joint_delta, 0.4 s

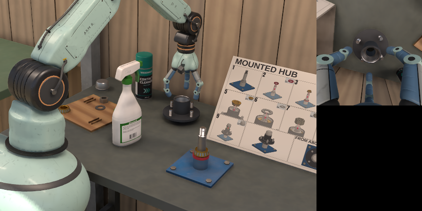R joints 11 38 83 2 52 -93, 551 -112 106, -1 0 -100, 16 99 0, 91, tips 0 -54 147, 46 26 146, -46 27 147. Torso joints 279. Base. Camera -923 -937 856, 76 48 -43, 54 -84 2

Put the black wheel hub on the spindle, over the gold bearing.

R499507507501484500491t500505500i495498500m504498500 B500500500
